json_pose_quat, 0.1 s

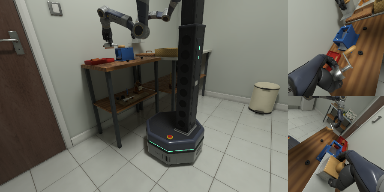R 590 -186 1017, 0 0 -100, 0 100 0, 50, tips 15 12 124, 23 78 125, 6 78 126, -10 43 56, -22 42 50. L 451 248 957, 0 1 -100, -83 56 1, 38, tips 15 -21 124, 24 -73 125, 6 -73 125, -10 -41 57, -22 -41 51. Base. Camera -515 916 950, 64 -67 -37, -74 -67 -6
{"right": {"position": [0.590, -0.186, 1.017], "rotation": [0.001, 0.002, -1.000, 0.001], "gripper": 0.050, "thumb": [0.015, 0.012, 0.124], "index": [0.023, 0.078, 0.125], "middle": [0.006, 0.078, 0.126], "ring": [-0.010, 0.043, 0.056], "little": [-0.022, 0.042, 0.050]}, "left": {"position": [0.451, 0.248, 0.957], "rotation": [0.001, -0.466, 0.885, 0.004], "gripper": 0.038, "thumb": [0.015, -0.021, 0.124], "index": [0.024, -0.073, 0.125], "middle": [0.006, -0.073, 0.125], "ring": [-0.010, -0.041, 0.057], "little": [-0.022, -0.041, 0.051]}, "base": [0.000, 0.000, 0.000]}

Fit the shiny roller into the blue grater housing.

{"right": {"position": [0.589, -0.186, 1.019], "gripper": 0.036, "thumb": [0.018, 0.043, 0.118], "index": [0.022, 0.062, 0.122], "middle": [0.006, 0.062, 0.122], "ring": [-0.010, 0.043, 0.055], "little": [-0.021, 0.041, 0.051]}, "left": {"position": [0.476, 0.214, 0.969], "rotation": [0.000, -0.397, 0.918, 0.005], "gripper": 0.023, "thumb": [0.017, -0.045, 0.118], "index": [0.023, -0.059, 0.122], "middle": [0.006, -0.061, 0.121], "ring": [-0.010, -0.042, 0.056], "little": [-0.021, -0.042, 0.051]}}
